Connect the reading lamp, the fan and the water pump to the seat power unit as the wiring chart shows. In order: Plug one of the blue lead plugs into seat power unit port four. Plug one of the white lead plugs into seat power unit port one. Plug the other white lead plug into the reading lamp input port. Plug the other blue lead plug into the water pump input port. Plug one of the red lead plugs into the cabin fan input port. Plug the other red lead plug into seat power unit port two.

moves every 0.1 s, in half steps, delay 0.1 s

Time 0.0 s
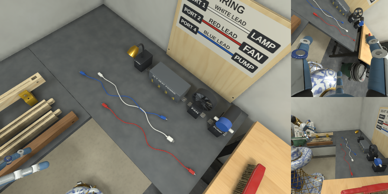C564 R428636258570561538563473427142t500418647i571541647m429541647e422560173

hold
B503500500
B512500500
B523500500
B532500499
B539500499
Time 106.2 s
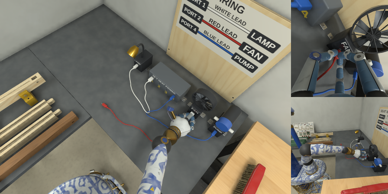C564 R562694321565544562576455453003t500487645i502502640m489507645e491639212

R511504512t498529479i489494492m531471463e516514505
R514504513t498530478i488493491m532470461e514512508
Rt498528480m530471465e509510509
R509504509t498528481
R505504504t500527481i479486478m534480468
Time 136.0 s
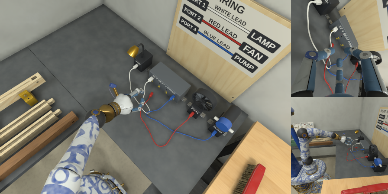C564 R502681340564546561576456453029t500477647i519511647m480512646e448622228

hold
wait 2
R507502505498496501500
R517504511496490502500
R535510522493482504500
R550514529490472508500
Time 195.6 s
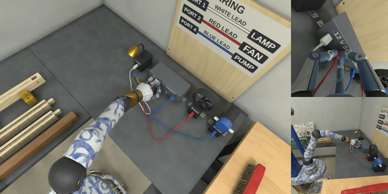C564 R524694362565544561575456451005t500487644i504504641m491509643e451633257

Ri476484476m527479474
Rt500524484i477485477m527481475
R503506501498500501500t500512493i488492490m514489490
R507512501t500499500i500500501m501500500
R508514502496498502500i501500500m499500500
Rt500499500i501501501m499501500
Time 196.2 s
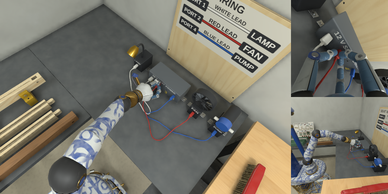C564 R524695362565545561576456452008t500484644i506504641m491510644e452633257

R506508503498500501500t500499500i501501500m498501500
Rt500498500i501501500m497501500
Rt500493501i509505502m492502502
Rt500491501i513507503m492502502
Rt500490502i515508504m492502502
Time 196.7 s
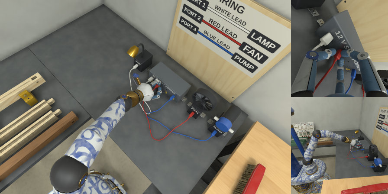C564 R525696362565546561576456452023t500478645i514509643m484511645e452634258

Ri511505504
R499498498i511505504m497500501
R496498497t500498501i512505505m498500501
R487492489t500499501i512506505
R476486477t500500501i511506505
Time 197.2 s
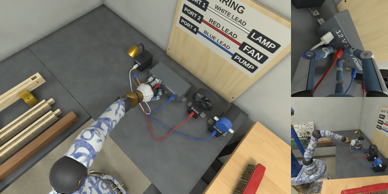C564 R524695361565546561576456452037t500471647i522513646m479512646e451633256

R464472463t500501500
R453458453t500503499i497499499
R448450447t500503499i494497498
R446446443i494497498
R456454453i496498499
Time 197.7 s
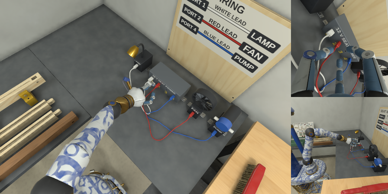C564 R512685349565545561576456452036t500474647i524514647m479512647e445625241

R473470472t500501500
R489488488
hold
hold
hold
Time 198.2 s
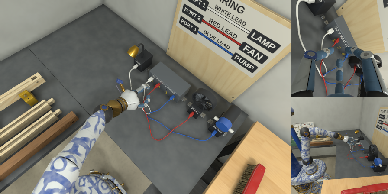C564 R508681345565546561576456452034t500475647i522513647m479512647e443623235

hold
hold
hold
hold
hold
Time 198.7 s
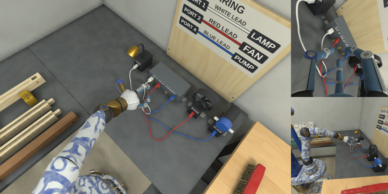C564 R508681345565546561576456452034t500475647i522513647m479512647e443623235

hold
hold
hold
hold
hold
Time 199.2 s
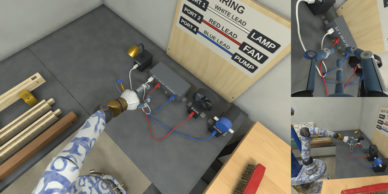C564 R508681345565546561576456452034t500475647i522513647m479512647e443623235

done
